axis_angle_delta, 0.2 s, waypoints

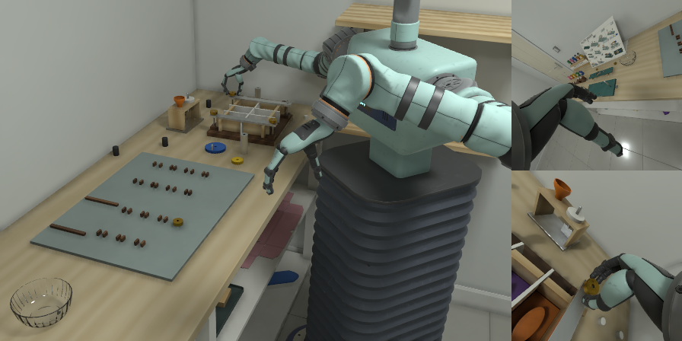R 131 -800 89, 3 3 -100, 73 -68 0, 30, tips 12 18 104, 20 60 105, 5 60 105. L 483 315 361, 0 0 -100, -100 0 0, 81, tips 13 10 103, 18 -89 104, 3 -90 105. Base. Camera 898 1032 828, -38 -79 -48, -91 42 2

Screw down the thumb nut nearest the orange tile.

right position: 0.1 -0.1 0.0; rotation: -0.04 -0.05 1.00 24.5; gripper: 2.9; thumb: 0.0 0.0 0.0; index: 0.0 0.0 0.0; middle: 0.0 0.0 0.0
left position: 0.0 0.0 0.0; rotation: -0.57 0.79 0.24 0.1
base: 0.0 0.0 0.0
